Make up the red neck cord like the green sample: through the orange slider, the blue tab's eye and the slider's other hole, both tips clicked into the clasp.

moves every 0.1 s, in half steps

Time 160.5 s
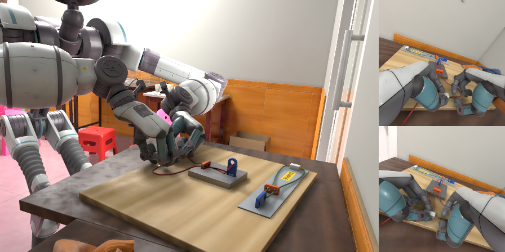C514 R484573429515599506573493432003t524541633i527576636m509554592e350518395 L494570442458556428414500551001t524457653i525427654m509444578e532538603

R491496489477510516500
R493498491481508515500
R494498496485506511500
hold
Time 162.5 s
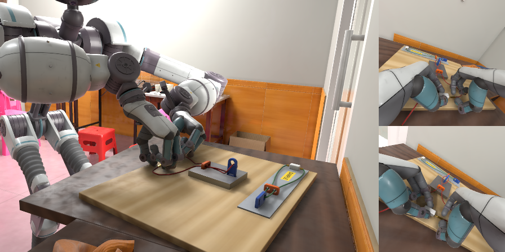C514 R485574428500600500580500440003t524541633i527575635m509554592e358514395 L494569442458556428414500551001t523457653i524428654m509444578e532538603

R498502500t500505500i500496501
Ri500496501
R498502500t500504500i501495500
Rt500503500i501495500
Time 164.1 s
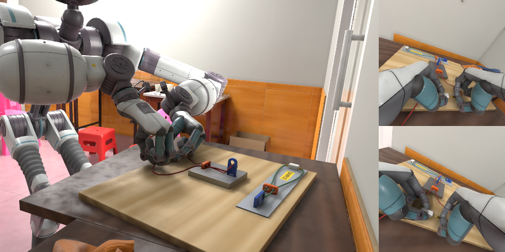C514 R483572428509600497570492429000t524548633i528566635m509554583e356516395 L494569442458556428414500551001t523457653i524428654m509444578e532538603

Rm500500496
R500500500500500500500
hold
R500500500m500502499
hold
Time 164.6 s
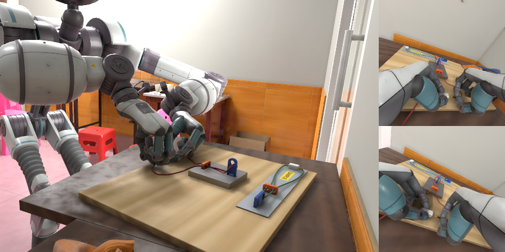C514 R483572428510599497570491429000t524548633i528566635m509554579e356516395 L494569442458556428414500551001t523457653i524428654m509444578e532538603

hold
R504502500500496500500
R508502503500494500500
R508502503500492500500
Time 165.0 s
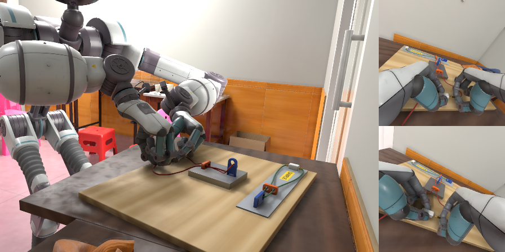C514 R484573428510600498572491431000t524548633i528566635m509556579e356516396 L494569442458556428414500551001t523457653i524428654m509444578e532538603

R508500505500492500500
R506500504500494500500
R506500506
R506500506
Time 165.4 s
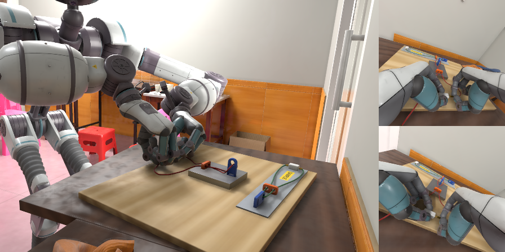C514 R485573429510600498574491433000t524548633i528566635m509556579e357516396 L494569442458556428414500551001t523457653i524428654m509444578e532538603

R505500508
R507500511 Lt501480493i503520492
R507500513 Lt502476491i504524490
R509500513 Lt503472489i505528488
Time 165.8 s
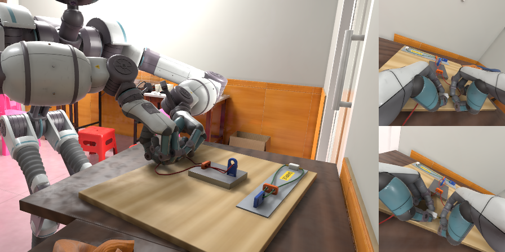C514 R486573431510600498574491433000t523548633i528566636m509556579e358517396 L495569442458556428414500551000t522457652i524428654m509444578e532538603

R509500513 Lt504468486i506531485
R511500515 Lt505465484i507535483
R509500515 Lt505464483i506537481
R507500511
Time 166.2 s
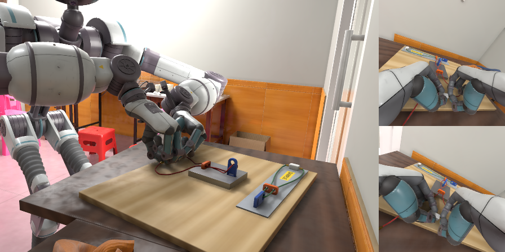C514 R488573433510600498574491433000t523548633i528566636m509556579e361517396 L495569442458556428414500551000t521456652i525428654m509444578e532538603

hold
Rt502505498i501494496
hold
hold
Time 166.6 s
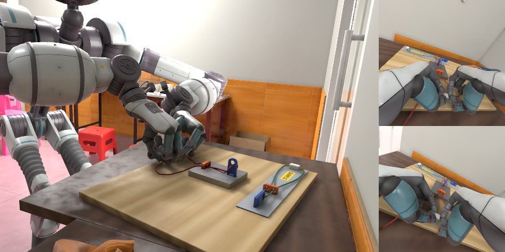C514 R488573433510600498574491433000t523548633i528566635m509556579e361517396 L495569442458556428414500551000t521455652i525428654m509444578e532538603

hold
R500500500
R496500496
R496500496
hold
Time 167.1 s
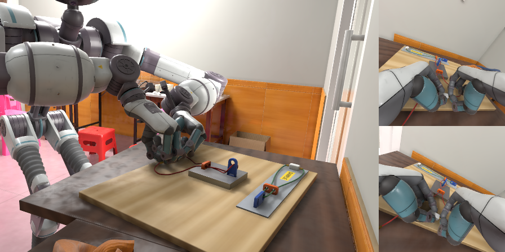C514 R487573432510600498574491433000t523548633i528566635m509556579e360517396 L494569442458556428414500551000t521455652i525428654m509444578e532538603

hold
Lt507465484
hold
Rt502504499i501495497
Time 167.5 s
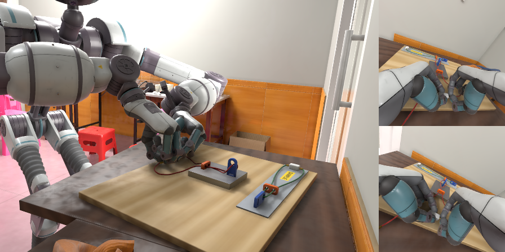C514 R487573432510600498574491433000t523548633i528566635m509556579e360517396 L494569442458556428414500551000t522456652i525428654m509444578e532538603

Rt501501500i501498499
Rt500499500i500501500
hold
Rt500499500
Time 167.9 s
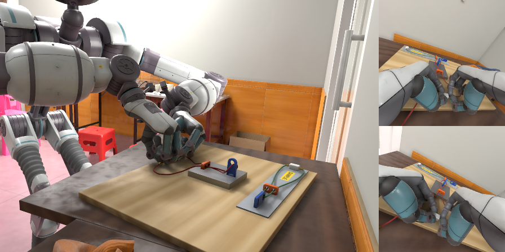C514 R487573432510600498574491433000t523547633i528567636m509556579e360517396 L494569442458556428414500551000t522456652i525428654m509444578e532538603

Rt500498500i500501500 Lt506469487i506532485
Rt500497500i499503500 Lt505476491i504526489m500500498
Rt500494500i498509500m500499503 Lt504482494i503519493
Rt501495500i499510499m500499508 Lt504485495i502516494m500500499
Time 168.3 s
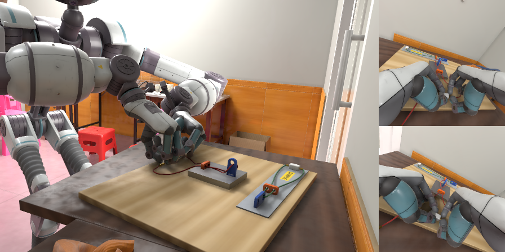C514 R487573432510600498574491433001t523543633i527574635m509555581e360517396 L494569442458556428414500551001t523456652i525427654m509444576e532538603

Ri500506500m500498509 Lm500500501
Ri500501500m499500509
hold
Ri500499500m500501504
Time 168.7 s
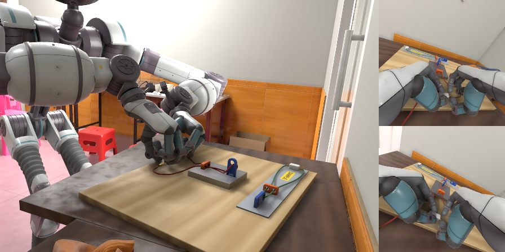C514 R487573432510600498574491433004t524541633i527577635m508554591e360517396 L494569442458556428414500551001t524457653i525427654m509444577e532538603

R494500494i500499500m500500502
R489498487498500502500e488490497
R487498481496500504500e488486497
R487498483496500504500
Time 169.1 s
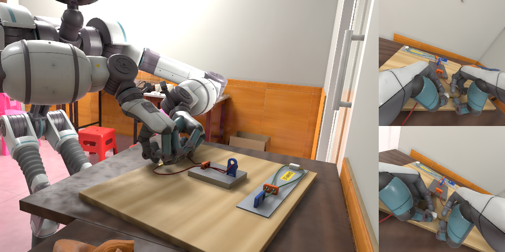C514 R486572430509600496574491434004t524541633i527576635m508554593e359516396 L494569442458556428414500551001t524457653i525427654m509444577e532538603

R487500483496500504500
R487500483496500502500
R491498487
hold
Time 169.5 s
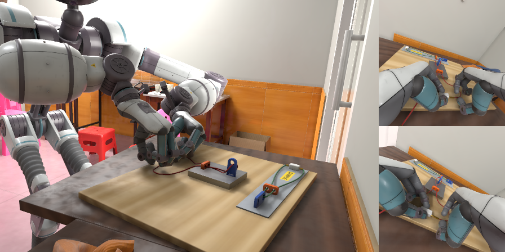C514 R483572426507600494574491434004t524541633i527576635m508554593e356515395 L494569442458556428414500551001t524457653i525427654m509444577e532538603

hold
hold
hold
hold
R504502504504500506500
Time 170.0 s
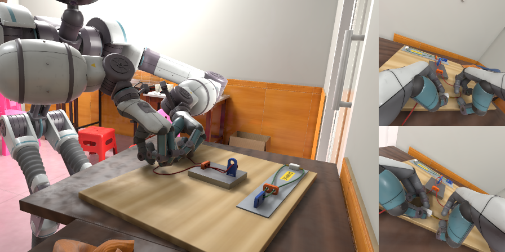C514 R483572427507600494574491434004t524541633i527576635m508554593e356515395 L494569442458556428414500551001t524457653i525427654m509444577e532538603

R507504509507500509500
R511504511507500511500
R507504509507502509500
R506504506506500506500
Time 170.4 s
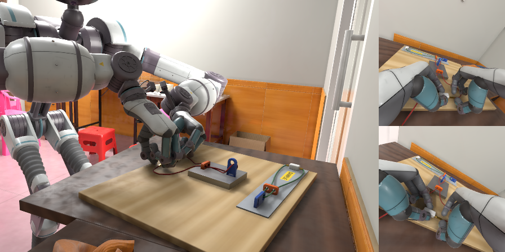C514 R485573429500600500574499433004t524541633i527576635m508554593e360515396 L494570442458556428414500551001t524457653i525427654m509444577e532538603

R502506504
R500506500
hold
hold
Rt500501500i500499500
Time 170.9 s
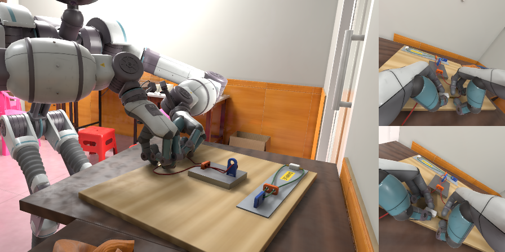C514 R485574429500600500575500434004t524541633i527576635m508554593e361515396 L494569442458556428414500551001t524457653i525427654m509444577e532538603

Rt500504500i500496500
Rt500504500
Rt500504500i500496500
Rt500503500i500496500
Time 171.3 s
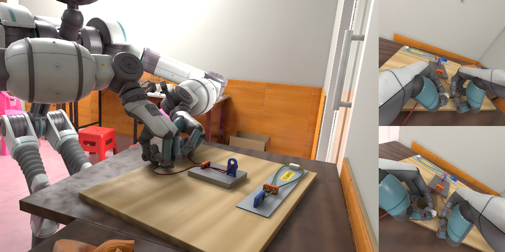C514 R485574429500600500575500434000t524545633i527571635m508554593e361515396 L494569442458556428414500551001t524457653i525427654m509444577e532538603

Rt500503500i500496500
Rt500503500i500496501
Rt500504500i500496501
Rt500504500
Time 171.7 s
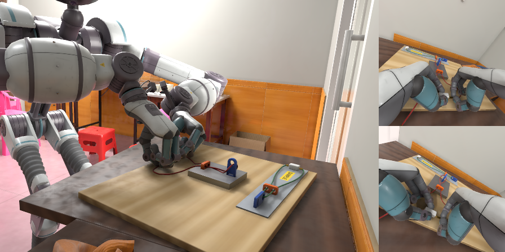C514 R485574429500600500575500433000t524548633i527567635m508554593e361515396 L494569442458556428414500551001t524457653i525427654m509444577e532538603

Rt500500499i500499500 Lt501484495m500500501
Rt500501498i500498498m500500499
Rt501504497i501496497m500499496
Ri501495498
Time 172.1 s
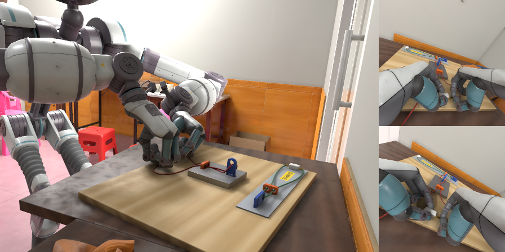C514 R485574429500600500575500433000t524548633i528567635m508554590e361515396 L494569442458556428414500551001t523457653i525428654m509444578e532538603

Rt501505498m500500496
Rm500500496
Rm500500496
Rm500500496
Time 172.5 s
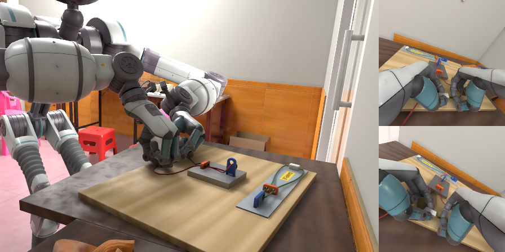C514 R485574429500600500575500434000t524548633i528566635m508554585e361515396 L494569442458556428414500551001t523457653i525428654m509444578e532538603

R498498498
R496496496500502498500m500500496
R494496494498502494500
R494496496497502490500i501496497m500501497e478500496
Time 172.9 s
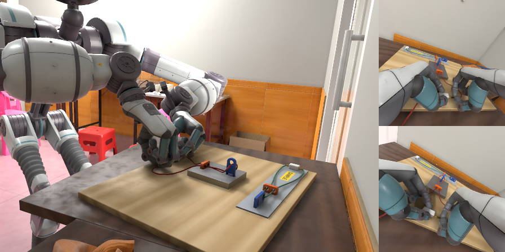C514 R484573428501600500574499433000t524548633i528566635m509554581e359515396 L494569442458556428414500551001t523457653i525428654m509444578e532538603

R494496498497502486500
R496496500497502486500
Rm500501499
hold
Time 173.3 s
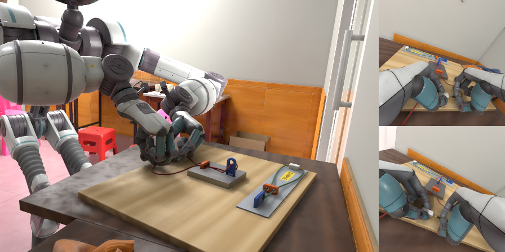C514 R484572428510599498573491432000t524548633i528566635m508555579e355516395 L494569442458556428414500551001t523457653i525428654m509444578e532538603

R500502500
hold
hold
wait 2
R504498502
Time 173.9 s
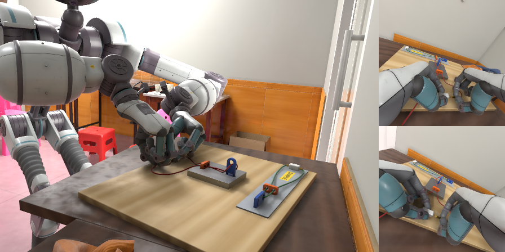C514 R483573428510600498573491432000t524548633i528566635m508556579e355516395 L494569442458556428414500551001t523457653i525428654m509444578e532538603

R506498506
R506498506
R506500506
R504500504
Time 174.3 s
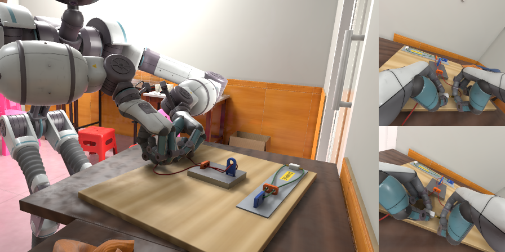C514 R484572429510600498573491432000t524548633i528566635m508556579e357516396 L494569442458556428414500551001t523457653i525428654m509444578e532538603

R504500504
R504500504
R504500506 Lt504482494i503518493
Lt504478492i503522491
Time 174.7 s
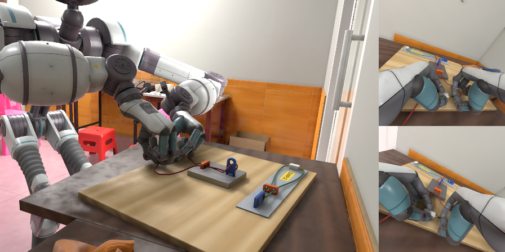C514 R485573430510600498573491432000t524548633i528567635m508556579e358517396 L494569442458556428414500551001t523457653i525428654m509444578e532538603

Lt504474490i504525489
Lt505470488i506529487
Lt505466485i506532484
Lt506463483i507536482
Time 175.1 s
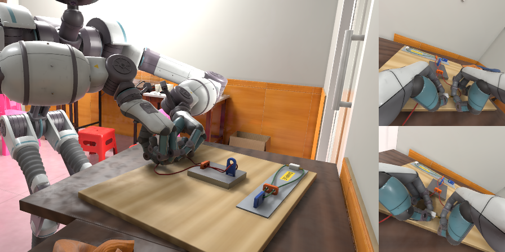C514 R485572430510600498573491432000t524549633i528567635m508556579e358517396 L494569442458556428414500551000t523456652i524428654m509444578e532538603

hold
hold
hold
hold
Rt502507497i501493496
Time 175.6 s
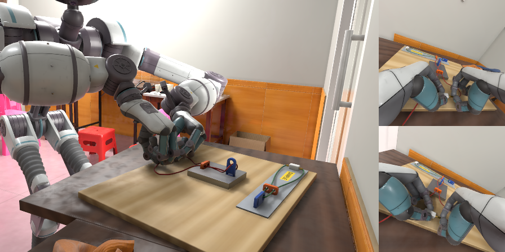C514 R485572430510600498573491432000t524549633i528567635m508556579e358517396 L494569442458556428414500551000t523456652i525428654m509444578e532538603

Rt503514493i502487492m500500502
Rt504521487i504480486
Ri503480486m501500500
R504500504t505522486i503479485m500500499
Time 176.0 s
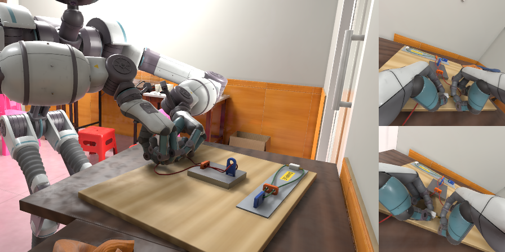C514 R485572430510600498573491432000t523550633i529566635m509556580e358517396 L494569442458556428414500551000t523456652i525428654m509444578e532538603

R504500504t505522486
R506500506m500500499
hold
R504500506
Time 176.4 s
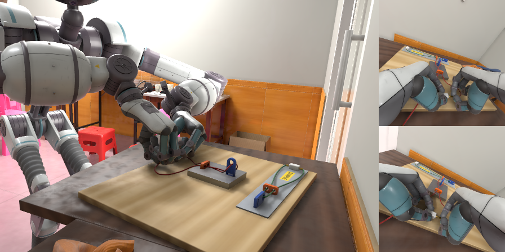C514 R486572430510600498573491432000t522550633i528566635m509556579e358517396 L495569442458556428414500551000t523456652i525428654m509444578e532538603

hold
hold
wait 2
R504500506
R505502508
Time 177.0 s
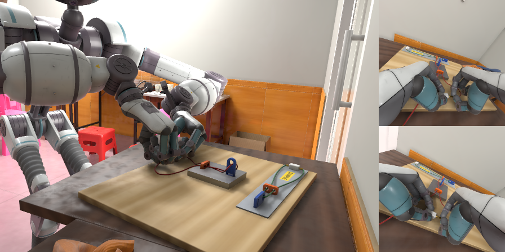C514 R486572431510600498573491432000t522550633i528566635m509556579e358517396 L495569442458556428414500551000t522456652i525428654m509444578e532538603

R507502509
R507502511
hold
R505502508
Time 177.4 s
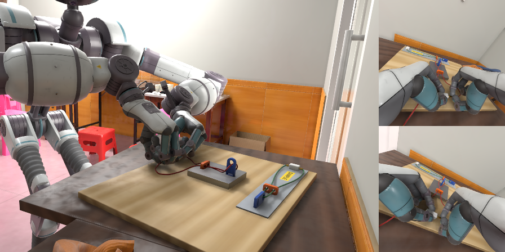C514 R486573431510600498573491432000t522550633i528566635m509556579e359517396 L495569442458556428414500551000t522456652i525428654m509444578e532538603

R505502508
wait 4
R505500508
R507500511
R509502513 Lt508464483
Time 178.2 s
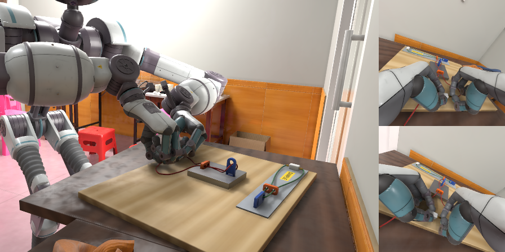C514 R487573432510600498573491432000t522550633i528566635m509556579e360517396 L495569442458556428414500550000t522456652i525428654m509444578e532538604

R509502513e514494501
R507502513
R507500513
hold
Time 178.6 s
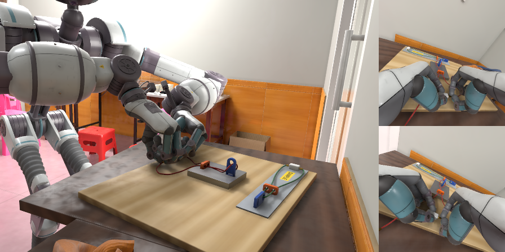C514 R488573432510600498572491432000t521550633i528566635m509556579e361517396 L495569443458556428414500550000t522455652i525428654m509444578e532538604

R505502512
hold
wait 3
R507502513
R509502515
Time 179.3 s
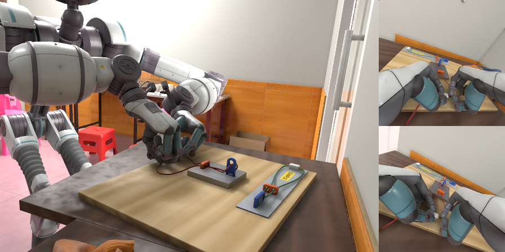C514 R488573432510599498572491432000t520550633i528566635m509556579e361517396 L495569443458556428414500550000t522455652i525428654m509444578e532538604

R509502517
R509502517 Lt504464483
hold
hold
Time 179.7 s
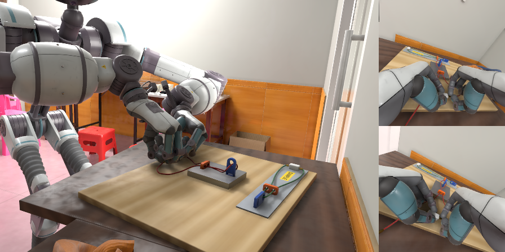C514 R488573433510599498572491431000t519550632i528567636m509556579e362517396 L495569443458556428414500550000t521455652i524427654m509444578e532537604

L491502489500502500500
hold
hold
R507502515
R509502515
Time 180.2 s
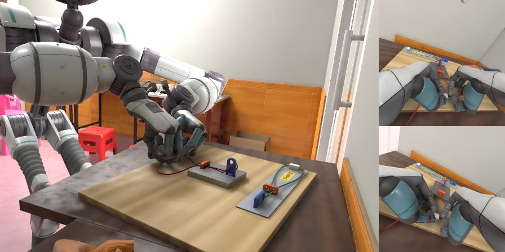C514 R488573433510599498572491431000t519550632i528567636m509556579e363517396 L495569443458556429414500550000t521455652i524427654m509444578e532537604

R509502517
R509502517
R509502517
hold
hold
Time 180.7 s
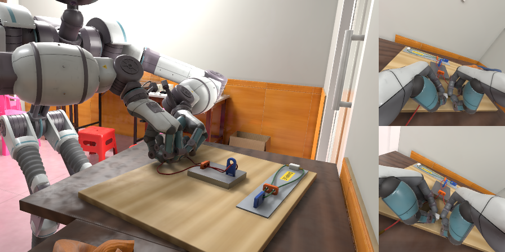C514 R489573434510599498572491431000t518550632i528567636m509556579e363517396 L496569443458556429414500550000t520455652i524427654m509444578e532537604

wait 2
R503502508
R498502504
R494502498
R490502493
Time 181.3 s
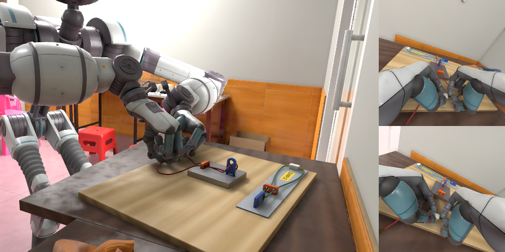C514 R488573433510599498573491432000t518550632i528566636m509556579e362517396 L495569443458556429414500551000t520455652i525427654m509444578e532537604

hold
R496502498
hold
hold
hold
